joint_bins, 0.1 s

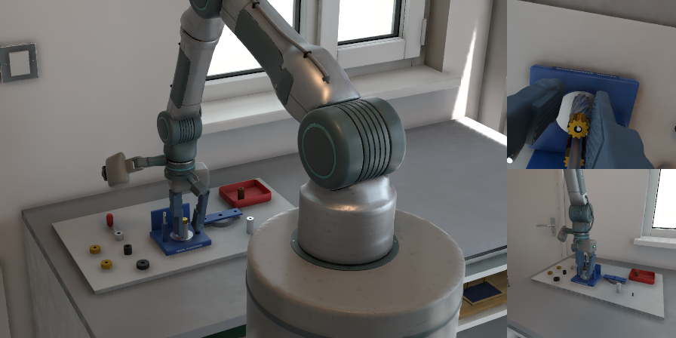R joints -5 61 96 1 23 12, 589 49 60, 0 1 -100, 14 99 1, 26. Torso joints 370. Base. Camera -915 680 977, 80 -43 -43, -47 -88 1

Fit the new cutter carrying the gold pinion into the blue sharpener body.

128 128 128 128 128 128 73 128 128 128 128
